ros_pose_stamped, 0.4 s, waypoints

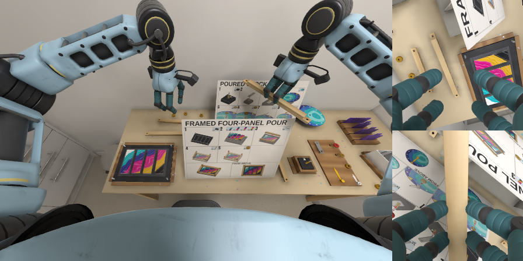R 480 -279 320, 0 0 -100, -62 78 0, 14, tips 19 -16 130, 19 15 130, -19 15 131, -19 -15 130. L 439 81 321, 0 0 -100, -94 33 0, 30, tips 18 23 131, 19 -23 131, -19 -23 131, -19 23 131. Base. Head 0 57. Camera 124 -1 647, 54 0 -84, 0 -100 0
right_pose: {position: {x: 0.4802, y: -0.2787, z: 0.3202}, orientation: {x: 0.329, y: -0.944, z: 0.001, w: 0.000}}
right_gripper: {position: 0.0141}
right_thumb: {thumb_x: 0.0185, thumb_y: -0.0156, thumb_z: 0.1299}
right_index: {index_x: 0.0186, index_y: 0.0147, index_z: 0.1298}
right_middle: {middle_x: -0.0186, middle_y: 0.0148, middle_z: 0.1305}
right_ring: {ring_x: -0.0186, ring_y: -0.0155, ring_z: 0.1302}
left_pose: {position: {x: 0.4394, y: 0.0815, z: 0.3206}, orientation: {x: 0.579, y: -0.815, z: -0.001, w: 0.001}}
left_gripper: {position: 0.0301}
left_thumb: {thumb_x: 0.0184, thumb_y: 0.0231, thumb_z: 0.1314}
left_index: {index_x: 0.0186, index_y: -0.0231, index_z: 0.1312}
left_middle: {middle_x: -0.0186, middle_y: -0.0230, middle_z: 0.1311}
left_ring: {ring_x: -0.0186, ring_y: 0.0231, ring_z: 0.1313}
base: {forward: 0.0000, left: 0.0000, turn_left: 0.000}
head: {pan: 0.002, tilt: 1.001}

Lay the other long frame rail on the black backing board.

right_pose: {position: {x: 0.4801, y: -0.2785, z: 0.3205}, orientation: {x: 0.329, y: -0.944, z: 0.001, w: 0.001}}
right_gripper: {position: 0.0000}
right_thumb: {thumb_x: 0.0185, thumb_y: -0.0033, thumb_z: 0.1249}
right_index: {index_x: 0.0186, index_y: -0.0060, index_z: 0.1192}
right_middle: {middle_x: -0.0186, middle_y: -0.0070, middle_z: 0.1200}
right_ring: {ring_x: -0.0186, ring_y: 0.0064, ring_z: 0.1197}
left_pose: {position: {x: 0.4782, y: 0.1230, z: 0.1808}, orientation: {x: 0.654, y: -0.757, z: -0.002, w: 0.000}}
left_gripper: {position: 0.0303}
left_thumb: {thumb_x: 0.0184, thumb_y: 0.0229, thumb_z: 0.1310}
left_index: {index_x: 0.0186, index_y: -0.0232, index_z: 0.1314}
left_middle: {middle_x: -0.0186, middle_y: -0.0228, middle_z: 0.1314}
left_ring: {ring_x: -0.0186, ring_y: 0.0230, ring_z: 0.1314}
base: {forward: 0.0000, left: 0.0001, turn_left: 0.000}
head: {pan: 0.004, tilt: 1.000}
